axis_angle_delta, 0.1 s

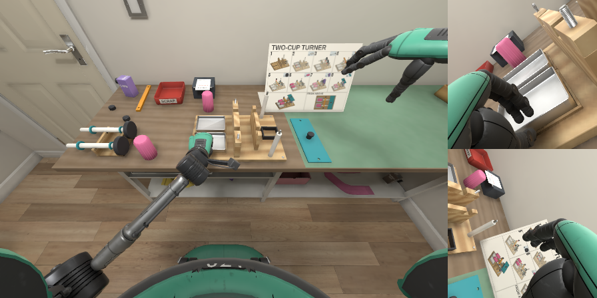R 470 -348 313, 41 -6 -91, 68 69 26, 96, tips 15 -12 123, 21 106 124, 4 106 125, -13 107 122, -28 104 102. L 481 59 42, 39 0 -92, -92 1 -39, 13, tips 15 -33 124, 23 -61 126, 6 -61 125, -10 -41 58, -21 -40 53. Base. Head 0 46. Camera 123 0 495, 62 0 -78, 0 -100 0

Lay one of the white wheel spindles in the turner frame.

right position: 0.0 0.0 0.0; thumb: 0.0 0.0 0.0; ring: 0.0 0.0 0.0
left position: 0.0 0.0 2.2; rotation: -0.53 -0.50 -0.69 0.1; gripper: 1.3; thumb: 0.0 0.0 0.0; index: 0.0 0.0 0.0; middle: 0.0 0.0 0.0; ring: 0.0 0.0 0.3; little: 0.0 0.1 0.3
base: 0.0 0.0 0.0
